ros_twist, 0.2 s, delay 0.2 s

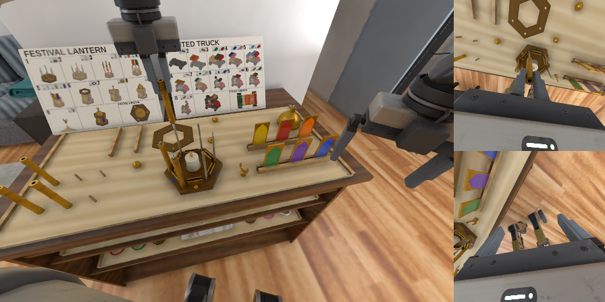R 359 -203 194, 0 0 -100, -31 -95 0, 110. L 445 235 262, 0 0 -100, 42 -91 0, 16. Base. Head 12 46. Camera 119 17 428, 68 14 -72, 21 -98 0

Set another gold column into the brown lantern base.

right_twist: {linear: {x: 0.000, y: 0.000, z: 0.000}, angular: {x: 0.00, y: 0.00, z: 0.00}}
right_gripper: {position: 0.110}
left_twist: {linear: {x: -0.001, y: 0.003, z: -0.036}, angular: {x: 0.00, y: 0.00, z: 0.00}}
left_gripper: {position: 0.010}
cmd_vel: {linear: {x: 0.000, y: 0.000}, angular: {z: 0.00}}
head: {pan: 0.00, tilt: 0.00}
